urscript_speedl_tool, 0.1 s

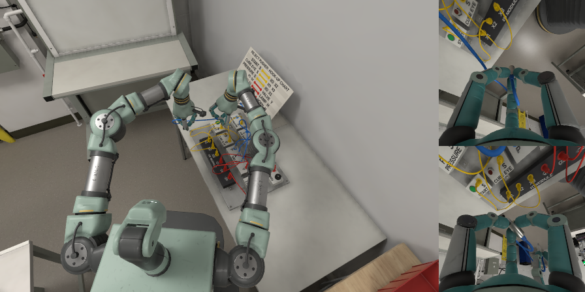R 4 822 723, -29 96 2, -63 -17 -75, 12, tips 0 -14 130, 14 7 131, -11 5 131. L -141 793 664, 0 100 0, 7 0 -100, 7, tips 0 11 145, 10 -6 144, -9 -6 145. Base. Camera 1044, 0 82 57, 100 0 0

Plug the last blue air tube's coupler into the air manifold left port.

speedl(in_tool([0.006, -0.002, -0.002, 0.00, 0.00, 0.00]), a=5) # right
rq_move(255) # right
set_thumb([0.000, 0.000, 0.000]) # right
set_index([0.000, 0.000, 0.000]) # right
set_middle([0.000, 0.000, 0.000]) # right
speedl(in_tool([0.003, 0.004, -0.002, 0.00, 0.00, 0.00]), a=5) # left
rq_move(217) # left
set_thumb([0.000, 0.000, 0.000]) # left
set_index([0.000, 0.000, 0.000]) # left
set_middle([0.000, 0.000, 0.000]) # left
set_base([0.009, 0.012, -0.04])
